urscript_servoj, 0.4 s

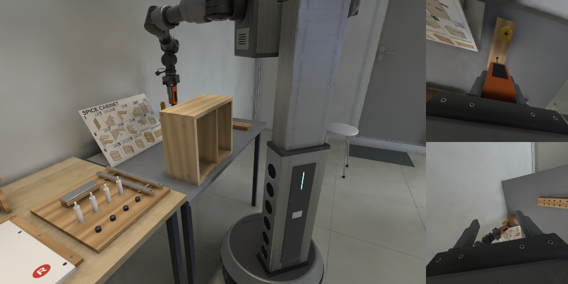R joints 97 52 -98 121 -34 -18 16, 583 -161 1248, 58 58 -58, -41 -40 -82, 80. L joints 87 36 -118 66 -61 9 -11, 597 399 983, 0 0 -100, 72 -69 0, 42. Torso joints 921. Base. Camera -813 539 1279, 88 -24 -40, -28 -96 -3
servoj([1.6945, 0.9146, -1.7178, 2.1161, -0.5857, -0.3122, 0.2853]) # right
rq_move(69) # right
servoj([1.5125, 0.6207, -2.0580, 1.1439, -1.0709, 0.1601, -0.1857]) # left
rq_move(158) # left
set_torso([0.921])
set_base([0.000, 0.000, 0.0000])

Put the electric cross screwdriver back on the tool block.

servoj([1.6945, 0.9160, -1.7177, 2.1178, -0.5854, -0.3125, 0.2853]) # right
servoj([1.4234, 0.5750, -2.0669, 1.0340, -1.0048, 0.1680, -0.2223]) # left
rq_move(181) # left
set_base([0.000, 0.000, -0.0002])
